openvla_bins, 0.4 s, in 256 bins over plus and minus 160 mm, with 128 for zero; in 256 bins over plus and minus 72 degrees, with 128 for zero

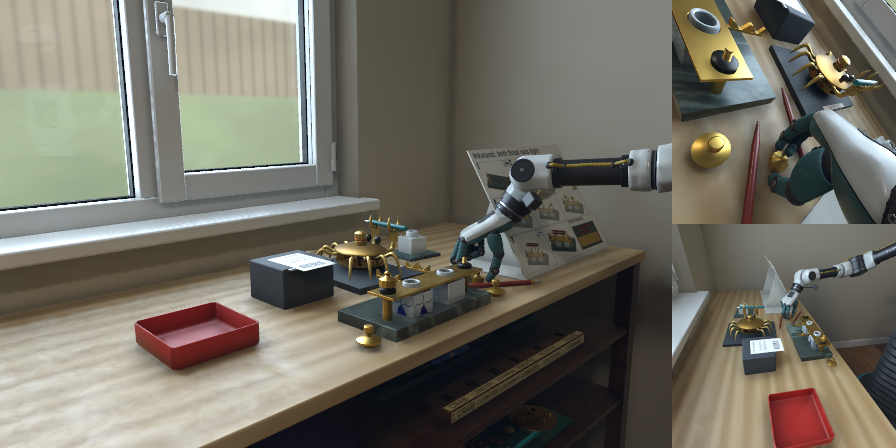R 291 107 1087, 1 98 18, -98 -2 21, 30, tips 15 24 124, 24 70 125, 6 69 124, -10 42 57, -22 41 52. Base. Camera 317, -2 -98 -18

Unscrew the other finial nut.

128 119 127 128 128 128 75 128 133 128 128 125 128 128 126 128 128 127 133 129 127 132 128 128 128
